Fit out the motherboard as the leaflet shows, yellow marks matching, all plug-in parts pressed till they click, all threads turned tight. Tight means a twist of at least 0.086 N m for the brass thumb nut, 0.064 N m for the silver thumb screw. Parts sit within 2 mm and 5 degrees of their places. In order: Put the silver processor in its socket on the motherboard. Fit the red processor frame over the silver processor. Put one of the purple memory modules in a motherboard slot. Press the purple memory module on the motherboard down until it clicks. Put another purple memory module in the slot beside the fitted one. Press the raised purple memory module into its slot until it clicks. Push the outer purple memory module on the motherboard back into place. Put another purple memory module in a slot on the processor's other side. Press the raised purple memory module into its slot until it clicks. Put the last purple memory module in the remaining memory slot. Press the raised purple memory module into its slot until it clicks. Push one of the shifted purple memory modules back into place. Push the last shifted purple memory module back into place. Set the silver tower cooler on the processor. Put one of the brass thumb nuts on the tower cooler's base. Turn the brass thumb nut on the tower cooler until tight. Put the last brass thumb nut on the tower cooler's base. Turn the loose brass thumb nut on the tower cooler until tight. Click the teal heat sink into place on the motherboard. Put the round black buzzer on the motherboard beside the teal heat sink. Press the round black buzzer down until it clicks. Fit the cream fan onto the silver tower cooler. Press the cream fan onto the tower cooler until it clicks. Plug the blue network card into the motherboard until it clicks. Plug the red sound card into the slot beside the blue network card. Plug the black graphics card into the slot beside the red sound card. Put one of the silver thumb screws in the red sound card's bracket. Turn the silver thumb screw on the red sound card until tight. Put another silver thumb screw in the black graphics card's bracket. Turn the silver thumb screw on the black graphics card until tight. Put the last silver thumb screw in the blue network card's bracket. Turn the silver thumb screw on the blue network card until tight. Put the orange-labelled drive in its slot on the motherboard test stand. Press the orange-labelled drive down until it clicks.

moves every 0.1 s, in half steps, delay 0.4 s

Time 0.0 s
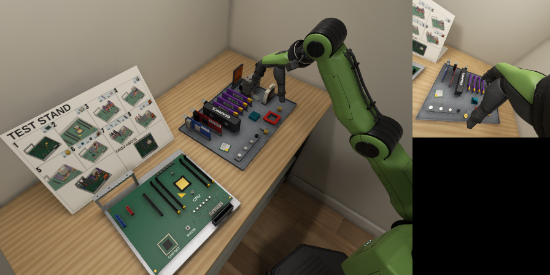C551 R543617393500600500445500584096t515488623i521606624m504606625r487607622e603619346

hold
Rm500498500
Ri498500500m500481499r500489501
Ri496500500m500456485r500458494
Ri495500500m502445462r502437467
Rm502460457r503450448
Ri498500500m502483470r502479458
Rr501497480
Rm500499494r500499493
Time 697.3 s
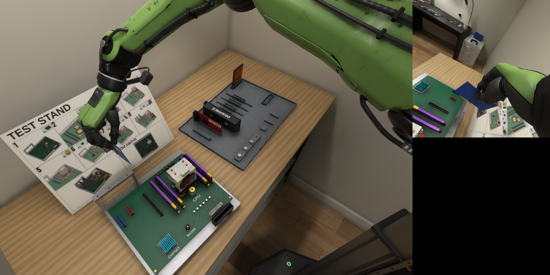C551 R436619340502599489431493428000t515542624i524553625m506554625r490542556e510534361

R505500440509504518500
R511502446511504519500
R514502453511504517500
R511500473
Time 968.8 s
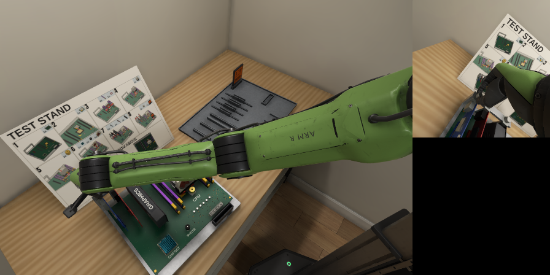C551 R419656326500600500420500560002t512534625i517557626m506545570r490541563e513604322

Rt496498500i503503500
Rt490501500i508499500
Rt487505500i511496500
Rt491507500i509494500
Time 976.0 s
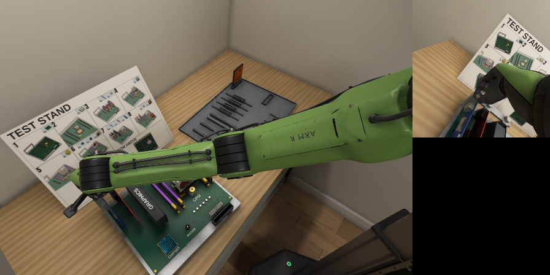C551 R419656325500600500420500560000t507538625i524553625m506545570r490541563e513604322

Rt510514495i498490496
Ri499489496
Rt506501499i498502500
Rt505498500i498504500
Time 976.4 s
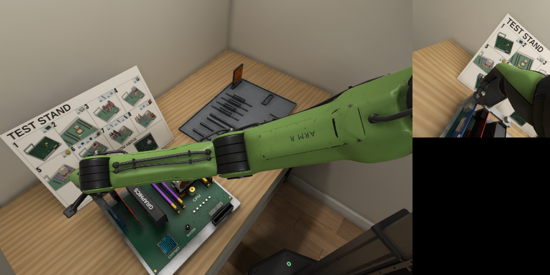C551 R419656325500600500420500560000t510535625i520556625m506545570r490541563e513604322

Rt504497500i499506500
Rt499498500i500504500
Rt493499500i505502500
Rt488503500i510498500
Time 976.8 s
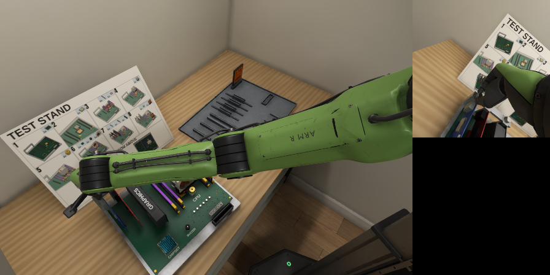C551 R419656325499600500420500560004t515533625i516558626m506545570r490541563e513604322

Rt488506500i511494500
Rt494507500i507493500
Rt502509499i500491499
Rt509511498i495489497
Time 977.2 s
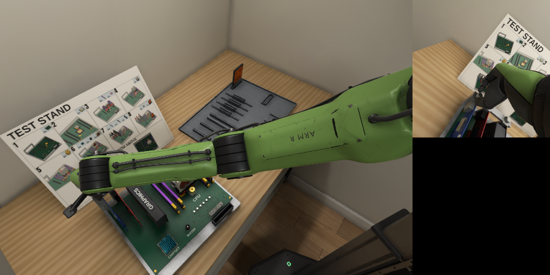C551 R419656325500600500420500560008t512531625i519562626m506545570r490541563e513604322

Rt511512498i494488496
Rt511508499i496493498
Ri496494497
Rt511508498
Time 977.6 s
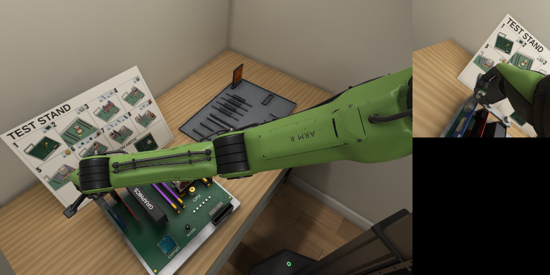C551 R419656325500600500420500560000t505538625i527553625m506545570r490541563e513604322

Rt511510497i496492496
Rt511511496i496491496
Rt511512496
Ri498490496
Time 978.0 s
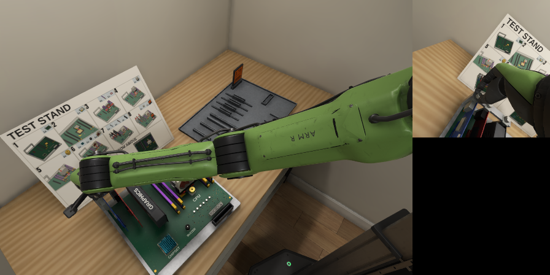C551 R419656325500600500420500560000t507537625i523554626m506545570r490541563e513604322

Rt510514495i499489496
Rt508515495
Rt504500499i498503500
Rt503497500i498506500
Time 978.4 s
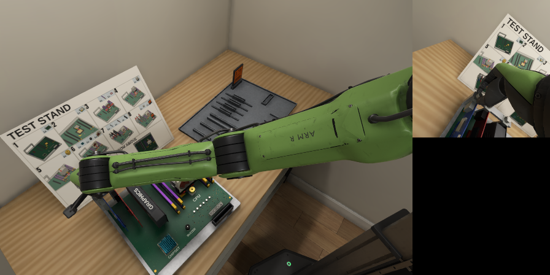C551 R419656325500600500420500560001t511534625i519556626m506545570r490541563e513604322

Rt502497500
Rt496498500i503503500
Rt490501500i509499500
Rt487505500i511496500
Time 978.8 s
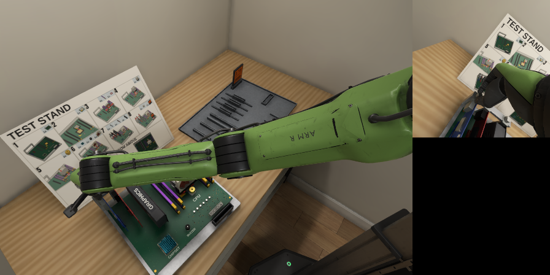C551 R419656326500600500420500560004t516533625i516559626m506545570r490541563e513604322

Rt491507500i509494500
Rt498508499i502493499
Rt506510498i497490497
Rt510512498i494488496
